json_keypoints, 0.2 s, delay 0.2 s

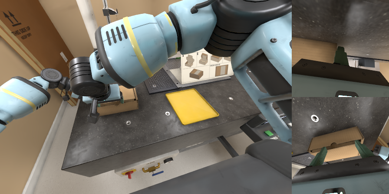R 517 61 79, 42 -1 -91, 4 100 1, 90. L 666 139 11, 5 -75 -66, 100 0 7, 0. Base. Head -14 46. Camera 208 -20 400, 68 -17 -72, -25 -97 0
{"right": {"points": [465.9, 62.9, 187.9, 514.3, 6.4, 78.9, 519.1, 116.2, 79.6]}, "left": {"points": [660.3, 228.9, 91.1, 676.1, 139.4, 12.0, 656.2, 139.4, 10.6]}, "base": [0.0, 0.0, 0.000], "head": [-0.251, 0.799]}

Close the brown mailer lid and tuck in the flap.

{"right": {"points": [469.6, 62.7, 192.9, 518.0, 6.3, 83.8, 522.6, 116.1, 84.4]}, "left": {"points": [661.4, 229.3, 91.1, 677.6, 139.8, 12.2, 657.7, 139.7, 10.7]}, "base": [0.0, -0.1, 0.000], "head": [-0.254, 0.797]}
